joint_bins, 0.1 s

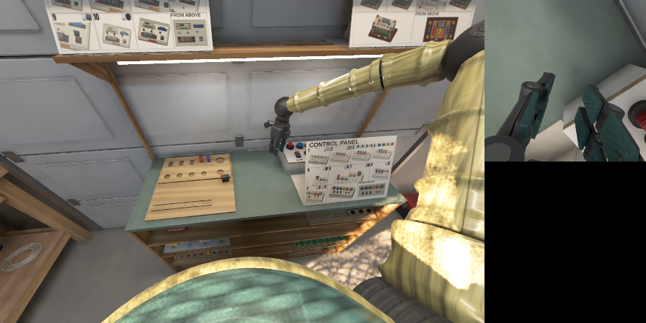R joints 130 39 30 102 -62 -56 6, 749 -307 976, 0 1 -100, 54 -84 -1, 37. Torso joints 669. Base. Head -10 44. Camera 131 -15 1521, 71 -12 -69, -17 -98 0

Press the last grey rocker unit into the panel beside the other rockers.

125 124 133 130 125 128 122 85 129 128 128 128 128 128
